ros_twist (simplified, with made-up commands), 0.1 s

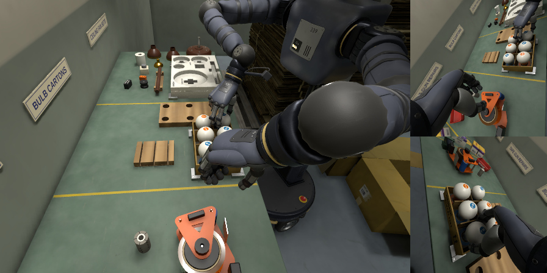R 483 106 95, 1 -1 -100, 87 50 0, 49, tips 15 13 124, 24 77 125, 6 77 125, -10 42 56, -22 42 51. L 629 449 253, 0 0 -100, -50 86 0, 27, tips 15 -26 124, 21 -68 125, 4 -68 125, -13 -68 122, -27 -71 109. Camera 774 657 574, -28 -68 -67, -94 35 4

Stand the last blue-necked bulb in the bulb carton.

right_twist: {linear: {x: 0.001, y: -0.002, z: -0.006}, angular: {x: 0.00, y: 0.00, z: 0.00}}
right_gripper: {position: 0.034}
right_thumb: {thumb_x: 0.000, thumb_y: 0.000, thumb_z: 0.000}
right_index: {index_x: 0.000, index_y: 0.000, index_z: 0.000}
right_middle: {middle_x: 0.000, middle_y: 0.000, middle_z: 0.000}
right_ring: {ring_x: 0.000, ring_y: 0.000, ring_z: 0.000}
right_little: {little_x: 0.000, little_y: 0.000, little_z: 0.000}
left_twist: {linear: {x: 0.000, y: 0.000, z: 0.000}, angular: {x: 0.00, y: 0.00, z: 0.00}}
left_gripper: {position: 0.026}
left_thumb: {thumb_x: 0.000, thumb_y: 0.000, thumb_z: 0.000}
left_index: {index_x: 0.000, index_y: 0.000, index_z: 0.000}
left_middle: {middle_x: 0.000, middle_y: 0.000, middle_z: 0.000}
left_ring: {ring_x: 0.000, ring_y: 0.000, ring_z: 0.000}
left_little: {little_x: 0.000, little_y: 0.000, little_z: 0.000}
